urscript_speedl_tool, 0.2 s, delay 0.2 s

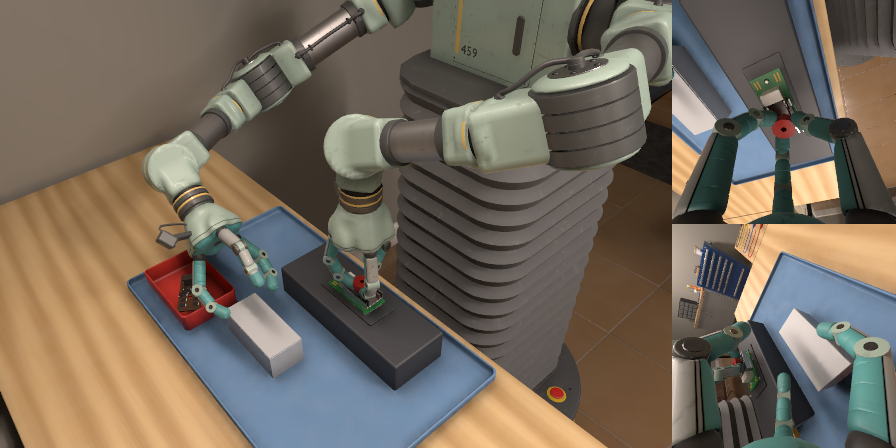R -156 619 625, 55 52 -66, -33 86 40, 83, tips 0 -50 147, 43 25 146, -43 25 146. L 13 621 641, 0 100 0, 69 0 73, 21, tips 0 18 146, 16 -9 146, -16 -11 146. Base. Camera 725, -3 62 78, 100 4 0

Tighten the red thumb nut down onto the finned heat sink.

speedl(in_tool([0.000, 0.000, 0.000, 0.00, 0.00, 0.00]), a=5) # right
rq_move(106) # right
set_thumb([0.000, 0.000, 0.000]) # right
set_index([0.000, 0.000, 0.000]) # right
set_middle([0.000, 0.000, 0.000]) # right
speedl(in_tool([-0.002, 0.000, 0.000, 0.00, 0.01, 1.50]), a=5) # left
rq_move(245) # left
set_thumb([0.000, 0.000, 0.000]) # left
set_index([0.000, 0.000, 0.000]) # left
set_middle([0.000, 0.000, 0.000]) # left
set_base([0.000, 0.000, 0.00])
